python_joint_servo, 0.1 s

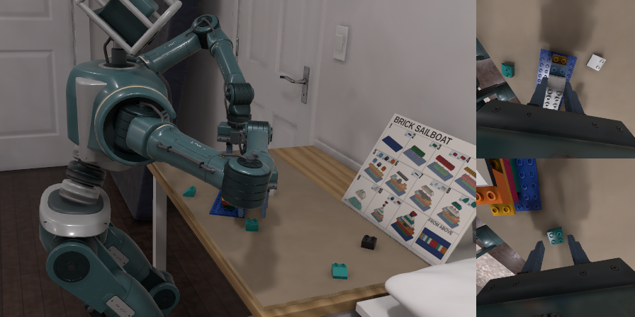R joints 77 57 -82 130 -97 92 -4, 339 -198 60, 0 1 -100, 97 -24 0, 46. L joints 121 13 -118 113 -67 62 152, 354 16 107, 0 0 -100, 91 -41 0, 31. Torso joints 323. Base. Camera -66 -1416 650, 27 91 -33, 96 -27 5
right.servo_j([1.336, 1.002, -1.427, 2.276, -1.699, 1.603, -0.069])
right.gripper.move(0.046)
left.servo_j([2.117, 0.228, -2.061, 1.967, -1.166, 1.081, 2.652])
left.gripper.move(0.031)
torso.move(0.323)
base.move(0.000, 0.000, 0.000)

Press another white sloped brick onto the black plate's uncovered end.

right.servo_j([1.336, 1.002, -1.427, 2.273, -1.698, 1.602, -0.072])
left.servo_j([2.099, 0.217, -2.076, 1.965, -1.185, 1.061, 2.660])
left.gripper.move(0.021)
